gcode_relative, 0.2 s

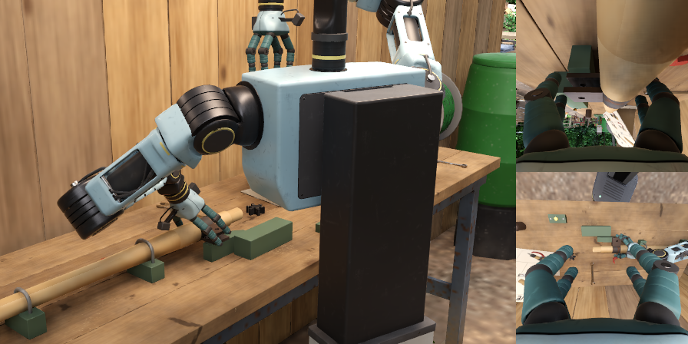R 404 -88 460, -10 5 -99, -36 93 8, 77, tips 19 -47 132, 19 46 133, -19 46 133, -19 -46 133. L 451 73 70, 18 -54 -82, 95 33 0, 110, tips 19 63 131, 19 -63 132, -19 -63 132, -19 61 132. Base. Camera -909 704 681, 83 -48 -30, -50 -87 0

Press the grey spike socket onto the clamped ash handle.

T1 G91 G1 X3.3 Y-23.8 Z-23.9 A2.1 B2.2 C14.1 S67.2
T1 M100 (thumb) 0.0 10.7 -0.4
T1 M100 (index) 0.0 -14.6 0.3
T1 M100 (middle) 0.0 -14.6 0.3
T1 M100 (ring) 0.0 14.6 0.3
T2 G91 G1 X-3.4 Y9.6 Z18.9 A0.0 B0.0 C0.0 S111.7
T2 M100 (thumb) 0.0 -1.4 -0.5
T2 M100 (index) 0.0 2.0 0.3
T2 M100 (middle) 0.0 2.0 0.1
